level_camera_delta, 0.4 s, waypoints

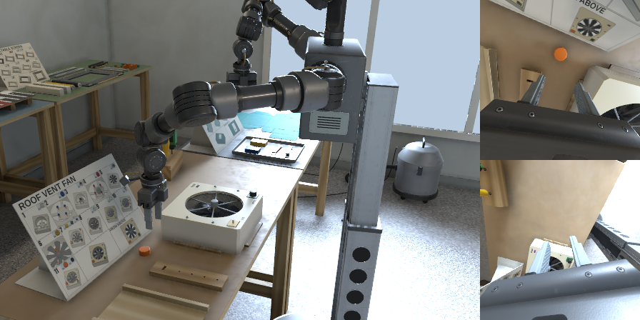R 19 512 1861, 0 100 -1, 98 1 21, 38. L -243 754 1342, 1 100 0, 28 0 96, 56. Base. Camera 878, 1 38 93, 100 -3 0

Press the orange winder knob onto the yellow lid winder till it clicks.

R491429583500500499500 L469566500500486501500 B500500500
